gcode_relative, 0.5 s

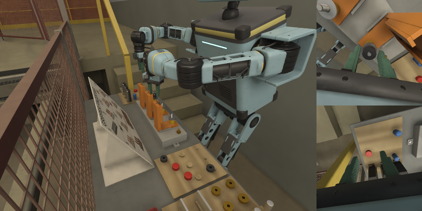R 361 -425 161, -1 0 -100, -1 100 0, 47. L 378 -162 99, -1 1 -100, 56 -83 -1, 38. Base. Camera 683 643 546, -32 -79 -52, -92 40 -4

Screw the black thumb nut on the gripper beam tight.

T2 G91 G1 X-0.1 Y-0.2 Z0.8 A-0.1 B-0.8 C63.9 S37.7
